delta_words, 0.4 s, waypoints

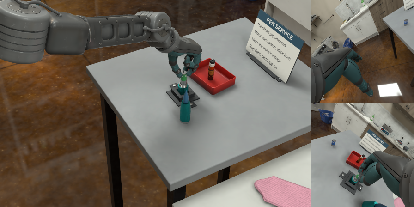R 71 829 1080, 3 100 2, 84 -4 54, 9, tips 15 34 124, 24 58 125, 6 58 125, -10 42 56. L -331 779 1404, 0 100 0, -71 0 -70, 96, tips 15 12 123, 21 -106 124, 4 -106 125, -13 -107 122. Camera 916, 0 66 75, 100 1 0

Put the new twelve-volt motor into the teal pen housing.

R down 5 away 1 close 9t501510497i499494498m500495498r500500500
